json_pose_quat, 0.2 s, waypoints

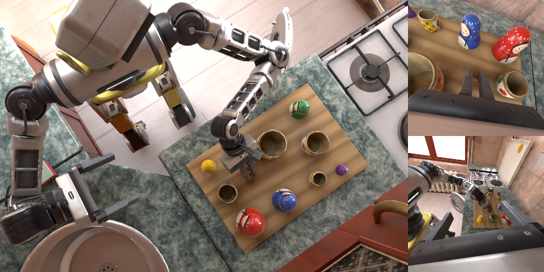R 342 -85 350, -1 93 -37, 93 14 33, 110. L 481 214 65, 70 11 -70, 17 -98 3, 14. Base. Camera 433 79 1065, -12 6 -99, 47 88 0
{"right": {"position": [0.342, -0.085, 0.350], "rotation": [0.322, -0.465, -0.683, -0.461], "gripper": 0.110}, "left": {"position": [0.481, 0.214, 0.065], "rotation": [0.022, -0.919, -0.085, -0.385], "gripper": 0.014}, "base": [0.000, 0.000, 0.000]}

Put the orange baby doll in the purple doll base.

{"left": {"position": [0.480, 0.214, 0.061], "gripper": 0.012}}
